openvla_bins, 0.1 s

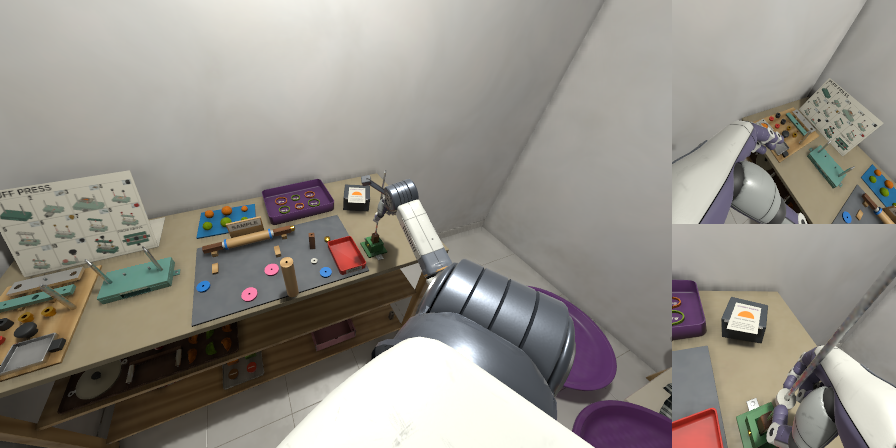R 147 -27 856, -28 62 73, 42 -61 67, 10, tips 18 29 106, 18 64 108, 6 44 68, -10 42 60, -21 41 54. L -564 178 186, 17 -11 98, 98 -8 -18, 96, tips 15 12 123, 21 -106 124, 4 -106 125, -13 -107 122, -28 -104 102. Base. Head -49 42. Camera 723, 0 -74 -67

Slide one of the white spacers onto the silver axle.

128 138 137 128 128 128 16 128 128 128 128 128 128 128 128 128 128 128 128 128 128 128 128 128 128 128 128 128 255 128 128 128 128 128 128 128 128 128 128 128 128 128 128 128 128 128 128 128 128
